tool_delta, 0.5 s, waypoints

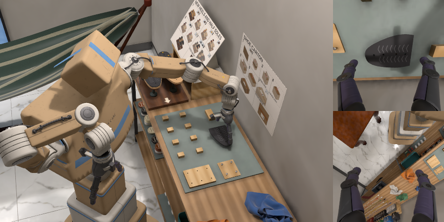R -182 1119 754, 0 100 0, 51 0 86, 126, tips 0 -74 146, 0 74 147. L 316 1546 1374, 0 100 0, -30 0 95, 126, tips 0 81 142, 0 -81 142. Base. Camera 1619, 1 72 70, 100 -1 0

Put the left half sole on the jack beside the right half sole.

R499500500500500500500t500500500i500500500 L503500538500499501500t500501500 B500500500
